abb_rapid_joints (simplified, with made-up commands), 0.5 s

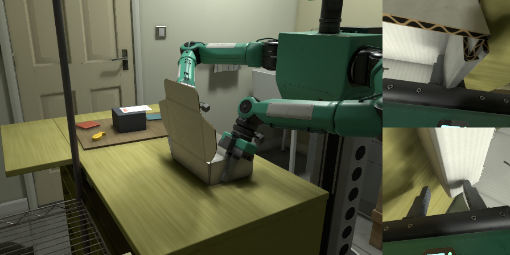R joints 89 59 -108 116 62 -15 89, 602 -148 70, 51 68 -52, -1 61 79, 59. L joints 82 38 -96 114 -129 77 -98, 602 131 20, 49 1 -87, 0 100 0, 10. Torso joints 660. Base. Camera 1119 845 463, -47 -82 -32, -87 50 0
T_ROB_R: MoveAbsJ [88.7,58.6,-108.1,116.2,61.6,-15.5,89.4], v10, fine, tool0;
T_ROB_R: g_MoveTo 58.8;
T_ROB_L: MoveAbsJ [82.1,38.3,-96.0,113.8,-129.3,77.2,-98.1], v10, fine, tool0;
T_ROB_L: g_MoveTo 9.6;
Set_torso [660.5];
Set_base [0.0,0.0,0.0];

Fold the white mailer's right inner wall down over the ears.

T_ROB_R: MoveAbsJ [96.8,44.1,-108.7,117.6,56.5,-46.6,95.9], v150, fine, tool0;
T_ROB_R: g_MoveTo 46.8;
T_ROB_L: MoveAbsJ [81.4,38.3,-96.6,114.2,-132.3,77.0,-96.6], v20, fine, tool0;
T_ROB_L: g_MoveTo 8.4;
Set_torso [657.1];
Set_base [0.1,-0.1,0.0];
